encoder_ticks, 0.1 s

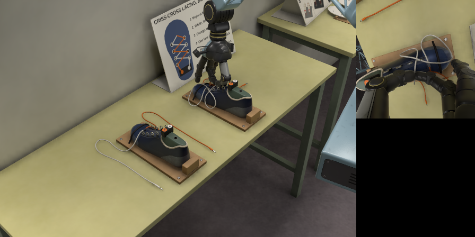R joints 36 65 10 82 -3 46 3, 686 -320 80, -12 21 -97, 83 -51 -21, 0, tips 0 -12 159, 30 95 176, 0 7 161, -30 95 176. Torso joints 693. Base. Camera 60 969 1087, 41 -66 -63, -86 -52 -2
2457,2787,2156,2981,2015,2567,2087,0,0,-12,159,30,95,176,0,7,161,-30,95,176,693,0,0,2048

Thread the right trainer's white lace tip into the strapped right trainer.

2457,2787,2156,2981,2015,2567,2087,4,0,-18,158,30,117,163,0,15,159,-30,118,163,693,0,0,2048
